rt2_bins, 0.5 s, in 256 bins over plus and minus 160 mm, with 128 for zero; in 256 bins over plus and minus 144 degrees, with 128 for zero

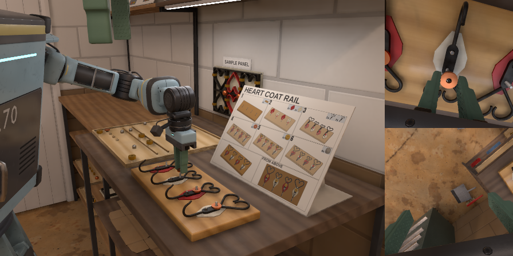R 380 -336 458, 0 0 -100, 0 100 0, 110. L 446 202 62, 0 0 -100, -45 89 0, 24. Base. Camera 454 -714 457, 3 96 -29, 100 -4 -2

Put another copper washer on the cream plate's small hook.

0 128 128 128 128 128 128 0 125 124 125 128 128 128 222 128 128 128
